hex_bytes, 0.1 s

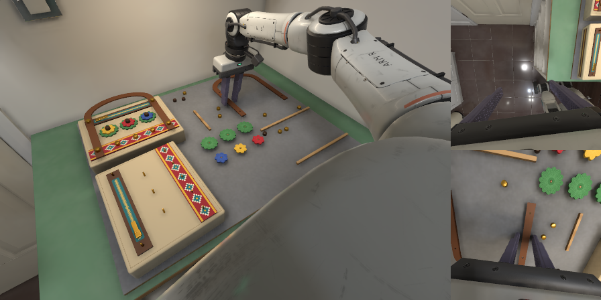R 15 460 655, -9 99 8, -84 -4 -55, 34. L -430 242 -44, 0 100 0, 75 0 66, 128. Base. Head -41 48. Camera 489, 0 75 67, 100 0 0

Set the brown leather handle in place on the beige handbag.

800800800800800800FFF800800800800800800000800800800800800
